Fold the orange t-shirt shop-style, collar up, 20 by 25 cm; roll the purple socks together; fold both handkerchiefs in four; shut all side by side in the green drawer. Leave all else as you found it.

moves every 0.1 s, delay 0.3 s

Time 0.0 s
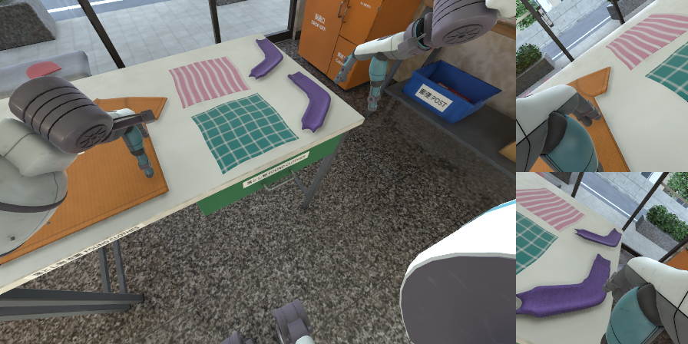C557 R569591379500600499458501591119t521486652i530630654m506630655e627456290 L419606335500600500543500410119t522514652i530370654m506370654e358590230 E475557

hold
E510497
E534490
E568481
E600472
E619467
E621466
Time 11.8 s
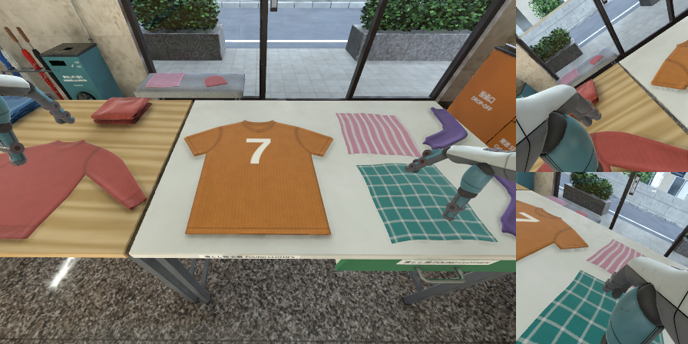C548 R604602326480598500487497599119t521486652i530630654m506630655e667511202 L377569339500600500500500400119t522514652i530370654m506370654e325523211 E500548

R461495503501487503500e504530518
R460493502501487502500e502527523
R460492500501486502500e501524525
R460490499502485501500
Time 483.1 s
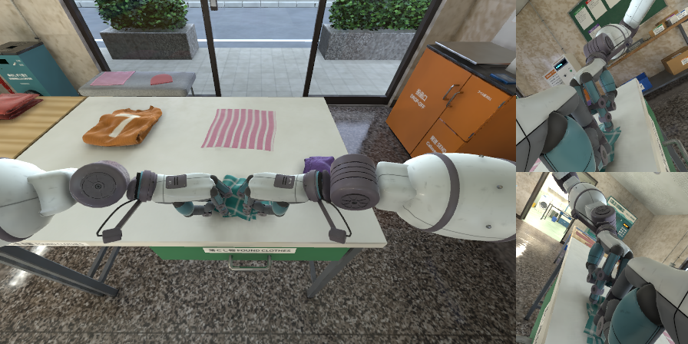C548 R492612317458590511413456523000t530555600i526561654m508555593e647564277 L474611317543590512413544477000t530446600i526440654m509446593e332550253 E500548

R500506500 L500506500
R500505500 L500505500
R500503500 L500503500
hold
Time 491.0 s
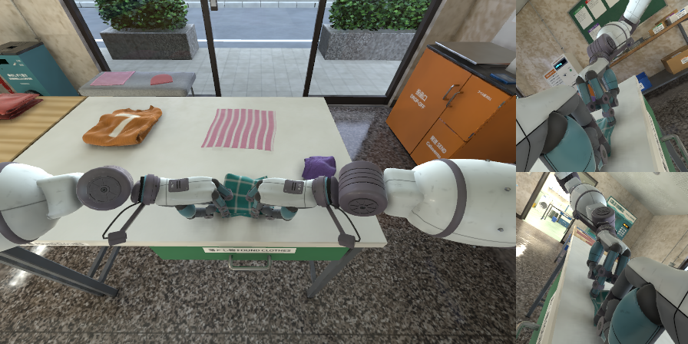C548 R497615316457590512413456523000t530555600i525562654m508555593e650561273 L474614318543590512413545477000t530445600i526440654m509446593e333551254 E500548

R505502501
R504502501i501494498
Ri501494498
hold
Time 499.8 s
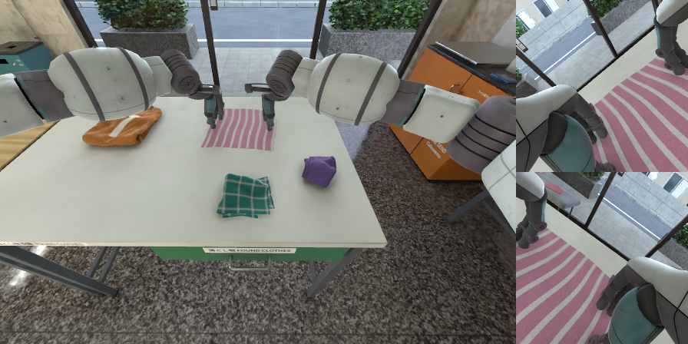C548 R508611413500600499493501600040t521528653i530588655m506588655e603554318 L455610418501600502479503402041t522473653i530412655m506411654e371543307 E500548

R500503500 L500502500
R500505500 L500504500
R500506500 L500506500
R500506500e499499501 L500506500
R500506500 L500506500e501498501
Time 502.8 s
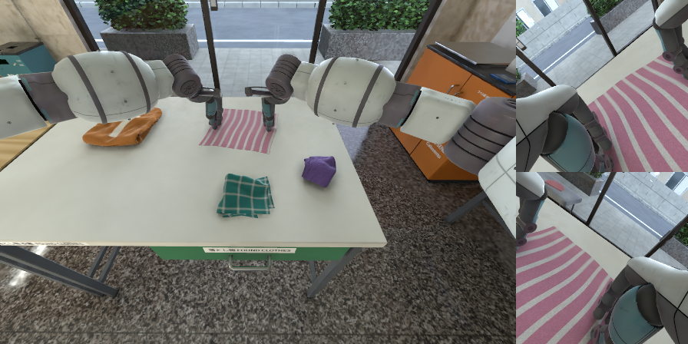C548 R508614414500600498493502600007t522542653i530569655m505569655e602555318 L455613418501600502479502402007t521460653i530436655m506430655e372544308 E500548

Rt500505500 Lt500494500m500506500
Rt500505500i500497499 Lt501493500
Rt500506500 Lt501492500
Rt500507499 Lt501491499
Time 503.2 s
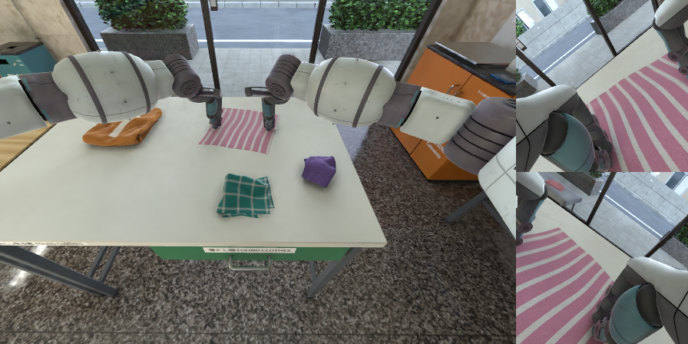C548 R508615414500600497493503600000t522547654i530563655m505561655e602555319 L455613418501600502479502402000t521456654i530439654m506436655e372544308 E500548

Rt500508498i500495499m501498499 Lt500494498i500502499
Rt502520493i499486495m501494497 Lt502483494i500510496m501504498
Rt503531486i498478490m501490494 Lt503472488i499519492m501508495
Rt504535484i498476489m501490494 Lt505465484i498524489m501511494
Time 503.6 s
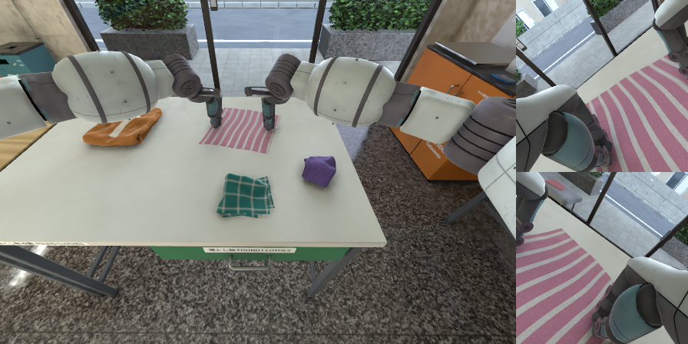C548 R508614414500600497493503600000t522549654i530564655m505561655e602555319 L455613418501600502479502402000t521452655i530437655m506439655e372544308 E500548

hold
Rt504532485
hold
Lt505467485
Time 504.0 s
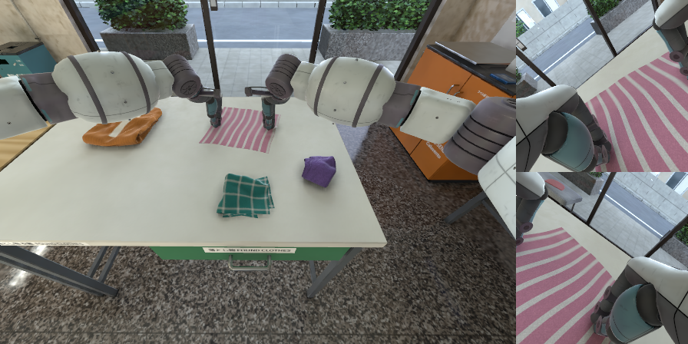C548 R508615414500600497493503600000t521552653i531562655m506558653e602555318 L455613418501600502479502402000t520449653i529438655m506442653e372544307 E500548

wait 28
R501501501 L500502501t505468486i498521490m501507496
R501499501 L500500501t504479491i499508496m501500498
R500496500 L500497501t502500498i500495499m500491501
R500493500501500500500 L500495500t501513500i500486501m500478504
R500491500 L500493500t501514501i500486501m500484501
R500491499 L500493500i500489500m500489500
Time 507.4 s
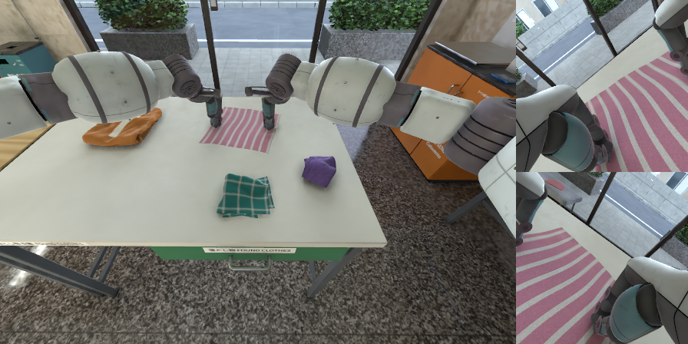C548 R508614414500600497493503600000t521552653i531562655m507558653e602555318 L455613418501600502479502402000t520449653i530438655m506441653e372544307 E500548

R500491500 L500493500
R500492500t500499500i499502500m499506501 L500494500t500502500
R500494500 L500495500
R500496500 L500497500
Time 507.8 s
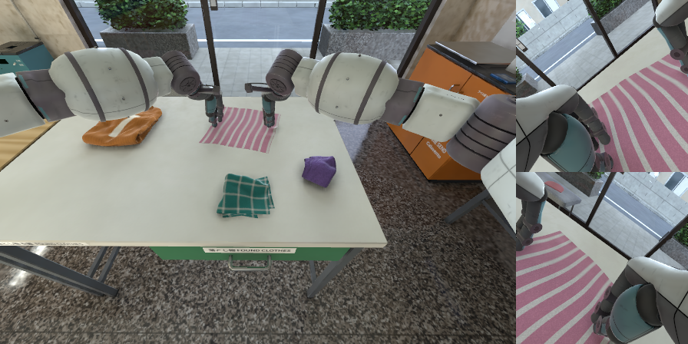C548 R508611413500600498493502600000t521552653i531562655m507558653e602554318 L455610418501600502479502402017t521460653i530423655m506423655e372543307 E500548

Rt501509497i499494497m499500500 L500498500
Rt502514495i499491496m500497498
Rt502511497i500493497m500498499
Rt502506498i500495498m500500499
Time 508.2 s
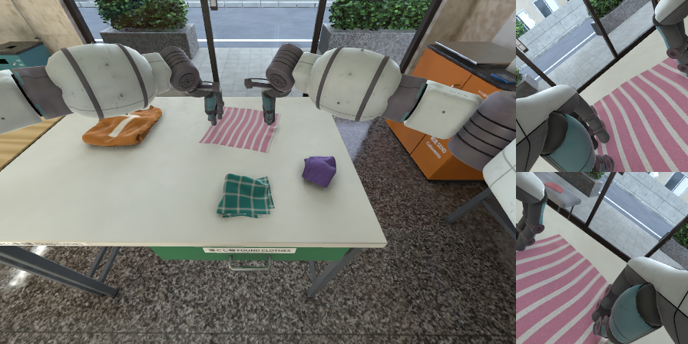C548 R508608413500600498493502600000t521550653i530565655m506563654e602553318 L455608418501600502479502402020t522462653i530422654m506422655e372542307 E500548

Rt501501499i500498499m500501500
Rt501501499
Rt501502499i500498499
Rt501500500i500501500m500502501 Lt500504500i499496500m500497500
R500501499500501500500t500487501i501513502m500514502 L500501501500501500500t500507500i499493500m500493500
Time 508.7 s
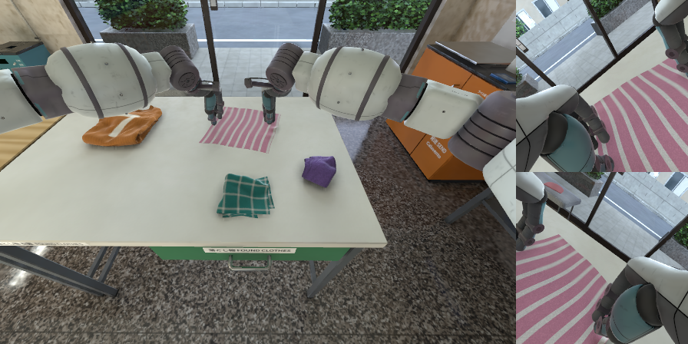C548 R508608413500600498493502600000t520552653i530565655m506563654e602553318 L455608418501600502479502402020t522462653i530422654m506422655e372542307 E500548

R500501499500502500500t500474501i501524501m500527501 L501501501t500510500i500490500m500490500
R499502498500502500500t500470500i500524500 L501501502499502500500t500511500i500489500m500489500
R499502498500502500500t500480500i499519499m500515499 L502502502499503500500t500511500i500489500m500489500
R500502498500502500500m500509499 L502502502m500493500
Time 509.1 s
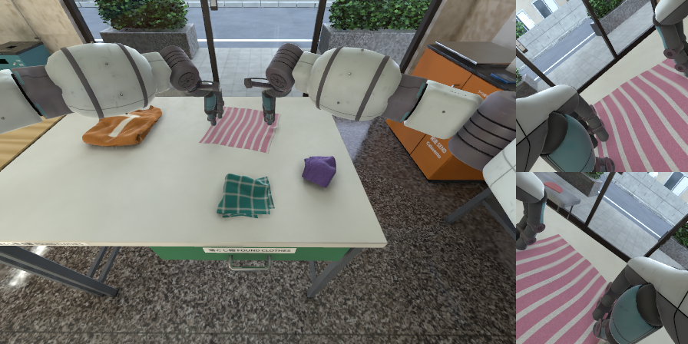C548 R508608413500600498494502600006t521545653i530572656m506571655e602553318 L455608418501600502478502402029t521467653i530417654m506417655e372542307 E500548

R500502499500503500500t501497500m500505500 L501502502500502500500
R500502498500503500500t501500500i500501500 L501501503500503500500
R499502498500502500500t501500500 L501502503
R499502498500502500500 L502502502500502500500
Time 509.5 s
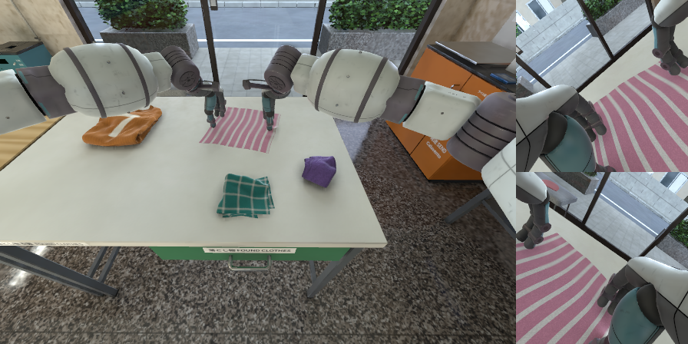C548 R508609412500600498497502600053t520521653i530595655m506593654e602553318 L456609419501600501475501403053t521478653i530405654m506405655e373542308 E500548

R499502498500502500500 L502502502500503500500
R499502498500502500500e499497501 L502501502500503500500
R500502498500503500500 L501501502500502500500
R500502498500503500500 L501501502500502501500
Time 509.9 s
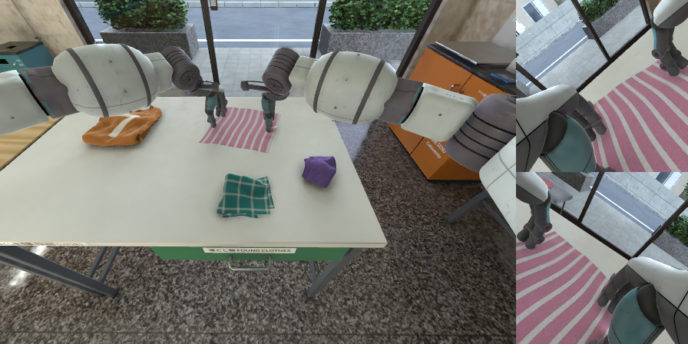C548 R507610412500600498501502600054t521520653i530596655m506595655e602554318 L457609420501600501472501404054t521479653i530405654m506405655e373543308 E500548

R500503498500502499500 L502502502499502500500
R500502499500502499500 L502502502499502500500
R500501499500502500500 L501501502500502500500
R499501499 L501500502
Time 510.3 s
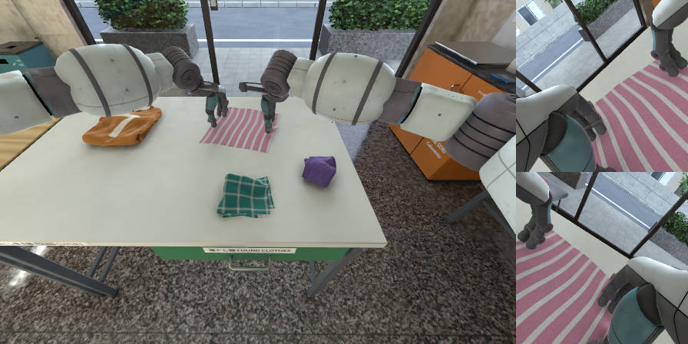C548 R507611411500600498505502600054t521520653i530596655m506595655e602553319 L457610421500600501468501405054t521479653i530405654m506405655e374543309 E500548

R500501499500501500500 L501500501500501500500
hold
hold
hold
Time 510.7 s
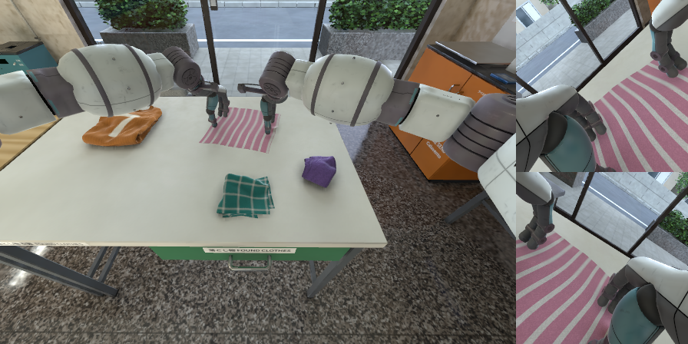C548 R507612410500600498507502600054t521520653i530596655m506595655e601554319 L458610422500600500466500406054t521479653i530405654m506405655e375544310 E500548

R500503500 L500503500
R500505500 L500505500
R500507500 L500506500e501499501
R500506500 L500506500
R500506500 L500506500
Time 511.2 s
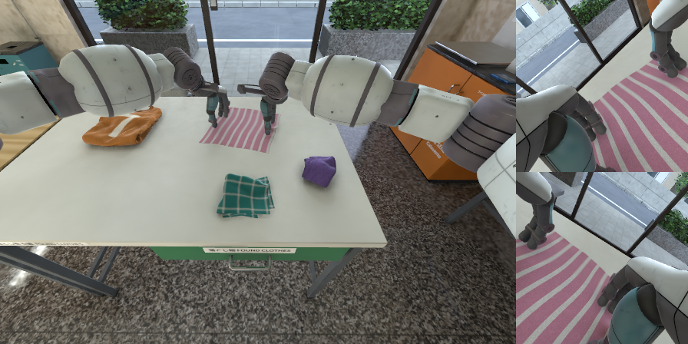C548 R507612410500600498507502600054t521520653i530596655m506595655e601554319 L458611422500600500466500406054t521479653i530405654m506405655e376544310 E500548

R499506500 L500506500
L500506500
R500506500m500501500
Ri500499499
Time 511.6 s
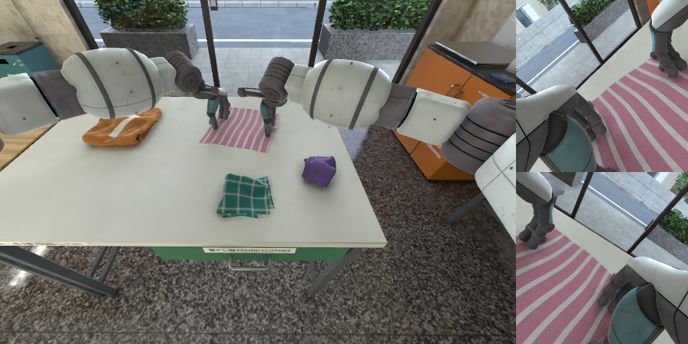C548 R507614410500600498507502600054t521520653i530595655m506595655e601555319 L458613422500600501466501406054t521479653i530405654m506405654e376544310 E500548

hold
Rt500502500i500497500m500499500 Lt500498500i500501500m500501500
Rt500505500i500494501m500495501 Lt500494500i500505500m500505500
Ri500491501m500491501 Li500508500
Rt500505500i500494500m500495500 Li500504500m500504500
Rt500504500i500494500m500495500 Li500504500m500504500
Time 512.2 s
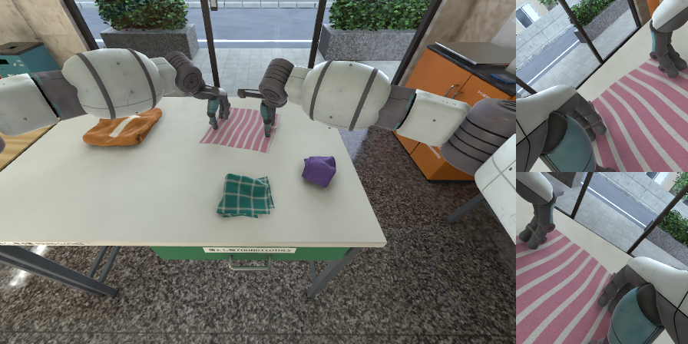C548 R507615411500600499507501600054t521521653i530595654m506595654e601556319 L458613422500600501466501406054t521479653i530405654m506405654e376544311 E500548

Rt500504500 Lt501495500i500504500m500504500
Rt500504500i500496500 Lm500504500
Rt500506499i500493499m500498499 Lt501494500i500504500
Rt501517496i500486497m500494498
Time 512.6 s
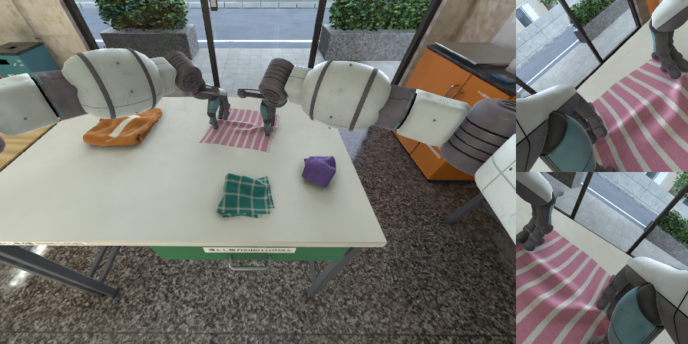C548 R507614411500600499507501600042t522526653i530589655m506588655e601556319 L458613422500600500466500406046t521477653i530410654m506411654e376544311 E500548

Rt501521495i500484496m500492498 Lt500498499i501500500
Rt501512497i500491498m500495499 Lt501487497i500507498m500504499
R500504501t500501500i500498500m500498500 Lt502476495i500514497m500507498
Rt499484504i500514503m500508503 Lt502474494i500516496m500508498
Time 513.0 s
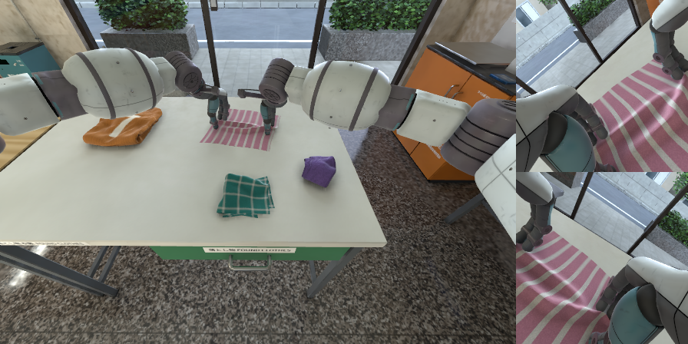C548 R507615411500600499507501600028t522534652i530582654m506584654e601556319 L458613422500600500466500406040t521475654i530414654m506414654e376544311 E500548

Ri500517503m500510503 Lt502484496i500510498
Ri500518503m500511503 Lt500497500i500503500m500503501
Rt500495501i500513502m500508502 Lt499506503i500498502
R500501501500500500500t500498500 L500501501t499508503
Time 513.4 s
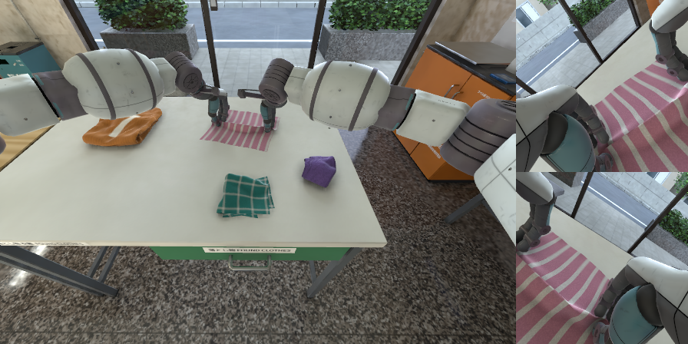C548 R507615410500600499507501600013t522542651i530574652m506579653e601556319 L458614422500600500466500406010t523455649i530426652m506421652e376545310 E500548

Lt499504502i500499501m500501501
Ri501500500 Lt500500501i500501501m500502501
Ri500495499m499500500 Li500501500
Ri500493499 Lt500498500i500502500m500502500
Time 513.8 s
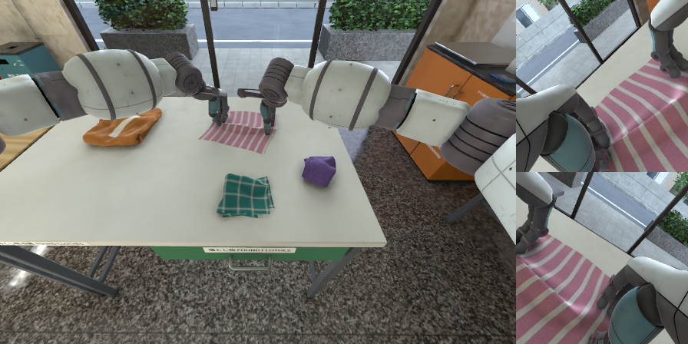C548 R507614410500600499507501600039t522531653i530592655m506589655e601556319 L458613422500600501466501406007t522454650i530428652m506424653e376545310 E500548

Rm500499500 Lm500502500
Ri500497500m500498500 Lt499500500
Lt499502501i500499501m500500501
Ri500499500m500498500 Lt499503501
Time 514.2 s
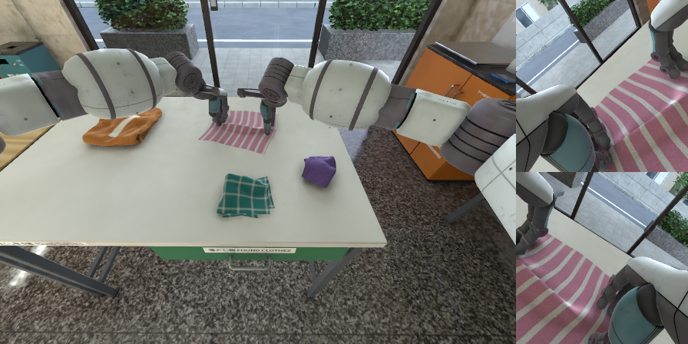C548 R507614411500600499507501600037t522531653i530589655m505589655e601556319 L458613422500600501466501406006t522455651i530429653m506427653e376545310 E500548

Rm500498500
hold
Lt500503501i500498501
hold
R500503501499500500500t500503500i500496500m500496500 L499504500t500496500i500502500m500502500
R500505501t500504500i500495500m500494500 L499506500t501485495i500509496m500506498
R500505501498500500500t500504500i500495500 Lt503474490i499517493m500510496
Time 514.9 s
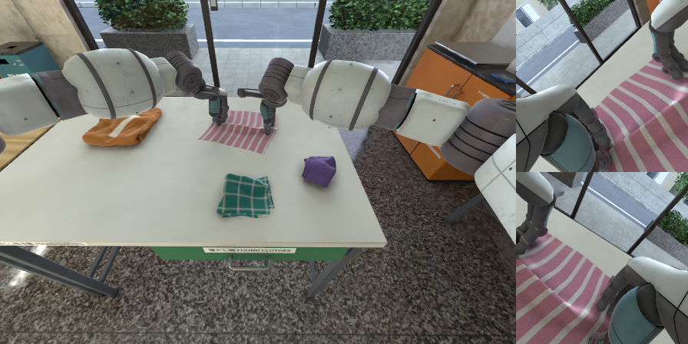C548 R507614410500600499507501600034t522531653i530585655m506585655e601556319 L458613422500600500466501406006t522456652i530430654m506428654e376544310 E500548

Rt500504500i500495500m500495500 L499506501t503475489i499517493m500509496
R501506500499500500500t500504500i500495500m500495500
Ri500495500m500495500 Lm501508497
Rt500504500i500495500m500495500 Lt503478491i500517493m501508497
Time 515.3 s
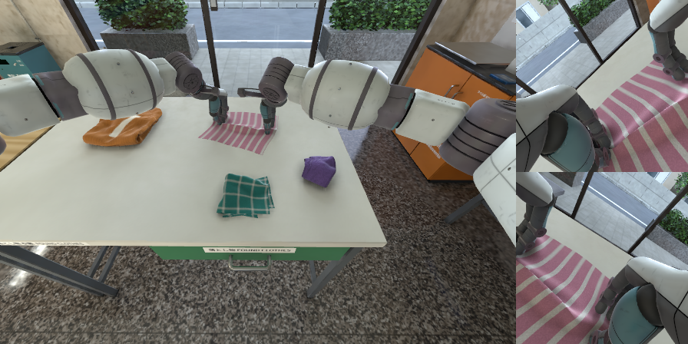C548 R507614411500600498507502600025t522534653i530580655m506580655e600556319 L458613422500600501465501406000t522449650i529433653m506431653e376545311 E500548

Rt499504500i500495500m500495500
Rt499504500i500495500m500495500 Lt503478491m501509496
Rt500504500i500495500m500495500 Li500518492
Rt500504500i500496500m500495500 Lt503478490m501510496
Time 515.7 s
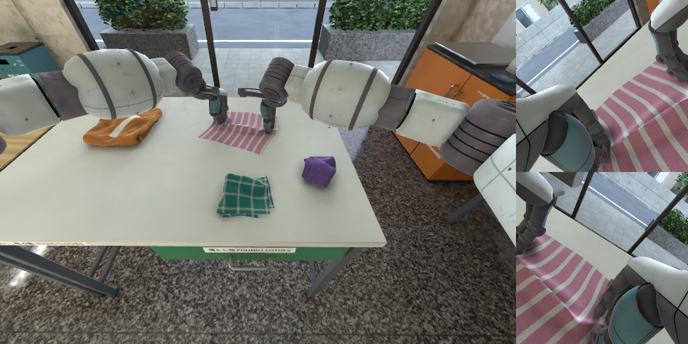C548 R507615411499600498507502600015t522539653i530574654m506574654e601556319 L458613422501600501466501406000t522447650i529433653m506432653e376545311 E500548

Rt500504500i500496500m500495500
Rt500505500i500496500m500495500 Lt503477490i501519492
R500505501t500505500i500496500m500495500
Rt500506500i500496500m500495500
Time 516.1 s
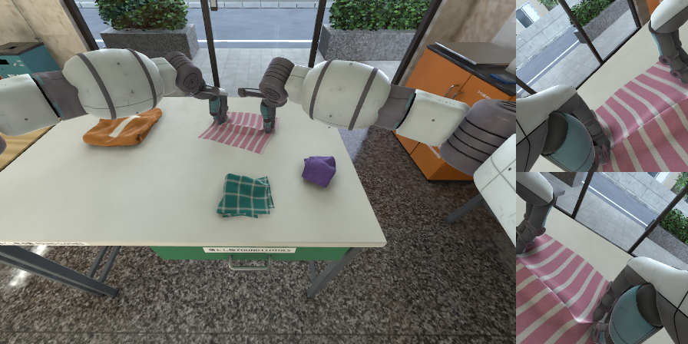C548 R507615411499600498507502600004t521543653i530568654m506567654e601556319 L458613422501600501465501406000t522447650i528433653m506433654e376545311 E500548

Rt500507500i500495500 Lm500510495
Rt500507498i500497499m500498499 Lt502477490i497518492
Rt501521493i499487495m501493496
Rt503533486i498479491m501489494
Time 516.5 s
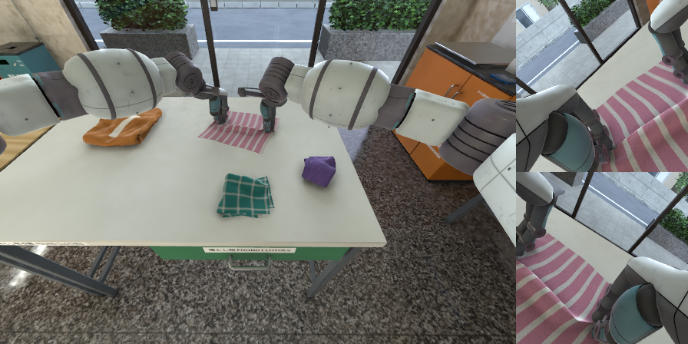C548 R507614411499600498507502600000t522545654i530565655m506563655e600556319 L458613422500600501465501406000t523446650i532435653m506433654e376545311 E500548

Rt504538483i498476489m501487493 L498506501499500501500i500520491
hold
Rt505537484m502488494 Lt504478490m500503499
Li495518492
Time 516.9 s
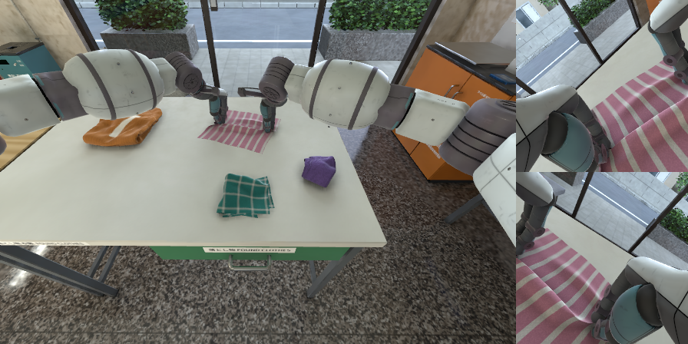C548 R507614411499600497507503600000t521546654i532562655m506562655e600556319 L458613422501600501465501406000t521445650i528434654m506441650e376545311 E500548

hold
Lt504479490i496518492m501504499
Li502521491
hold
